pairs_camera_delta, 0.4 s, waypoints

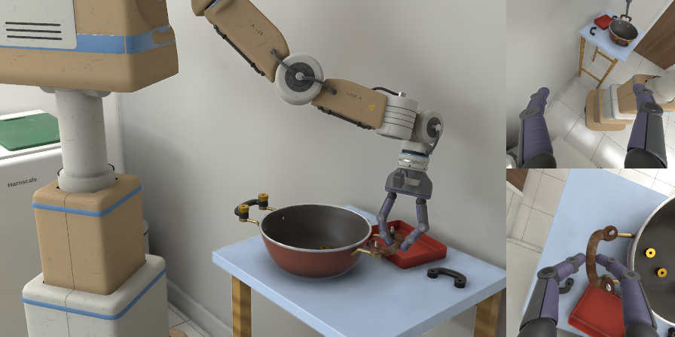R 288 147 1261, -18 98 4, -83 -18 53, 13, tips 0 -15 147, 0 14 147. L -355 -289 1727, 68 73 -10, -28 14 -95, 126, tips 0 75 146, 0 -74 147. Base. Camera 1459, -1 -94 -33

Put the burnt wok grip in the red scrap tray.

R: position x=+0 y=-5 z=-2 grip=-13 thumb thumb_x=+0 thumb_y=+19 thumb_z=-10 index index_x=+0 index_y=-25 index_z=-13 | L: position x=+0 y=+0 z=+0 | base forward=+0 left=+0 turn_left=+0.0
